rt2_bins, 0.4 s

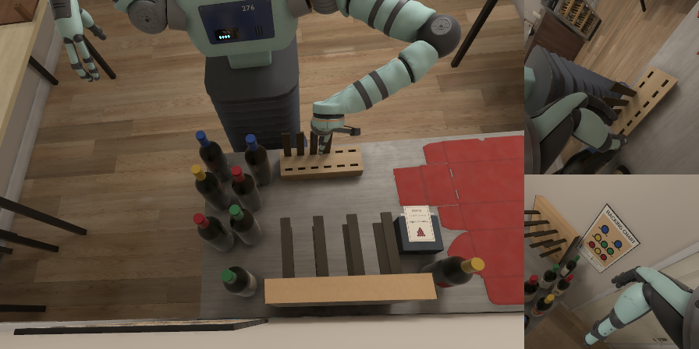R 329 -237 686, 0 0 -100, 100 0 0, 81, tips 13 -10 103, 18 89 104, 3 90 105. L 337 203 248, 41 -13 -90, 91 2 41, 26, tips 13 -20 105, 18 -58 105, 3 -58 105. Base. Camera 797 129 1140, -39 -10 -91, 2 99 -12

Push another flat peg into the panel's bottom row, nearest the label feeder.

0 128 128 128 128 128 128 0 128 128 128 128 128 128 128 128 128 97 144 130 144 182 131 173 128 128 128 128 128 128 128 128 128 128 128 128
